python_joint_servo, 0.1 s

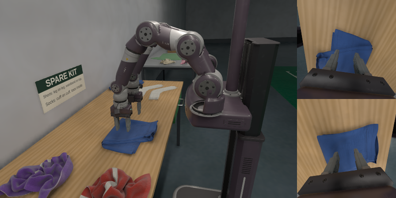R joints -20 36 24 90 0 29 -70, 448 -44 911, 1 1 -100, -100 0 -1, 46. L joints -6 28 33 91 0 27 -84, 447 150 914, 2 0 -100, 100 0 2, 46. Torso joints 748. Base. Camera 104 911 1401, 24 -89 -38, -97 -24 -5
right.servo_j([-0.356, 0.628, 0.410, 1.578, 0.003, 0.512, -1.217])
right.gripper.move(0.046)
left.servo_j([-0.099, 0.483, 0.577, 1.593, -0.001, 0.472, -1.467])
left.gripper.move(0.046)
torso.move(0.748)
base.move(0.000, 0.000, 0.000)

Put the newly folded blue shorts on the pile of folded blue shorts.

right.servo_j([-0.356, 0.626, 0.410, 1.580, 0.003, 0.513, -1.217])
left.servo_j([-0.100, 0.482, 0.577, 1.595, -0.001, 0.472, -1.466])
base.move(0.047, 0.015, 0.004)
